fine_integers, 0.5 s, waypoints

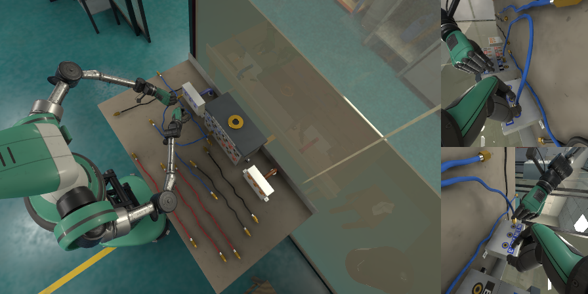R 619 118 120, 81 1 -59, -1 100 -1, 7, tips 15 31 124, 15 62 125, 6 43 74, -10 41 66, -21 39 60. L 631 267 75, 81 2 -59, -3 100 0, 0, tips 15 -36 124, 16 -58 125, 7 -44 65, -10 -42 58, -21 -41 52. Base. Camera 297 -464 1354, 28 25 -93, 81 -57 9
61875,11751,11982,-152,22027,-6,660,1533,3101,12405,1541,6185,12511,591,4336,7387,-1009,4062,6640,-2109,3891,5971,63091,26665,7536,-278,21971,177,0,1532,-3633,12412,1590,-5792,12545,674,-4414,6507,-1027,-4210,5805,-2146,-4118,5223,0,0,0

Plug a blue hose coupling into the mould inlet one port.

61876,11717,11992,-152,22029,-1,684,1461,3065,12409,1526,6161,12507,577,4335,7396,-1013,4068,6651,-2079,3884,5965,63962,26213,7378,-87,22004,165,0,1535,-4296,12206,1684,-5144,12340,666,-4420,6442,-1036,-4215,5821,-2103,-4121,5217,4,-48,-2
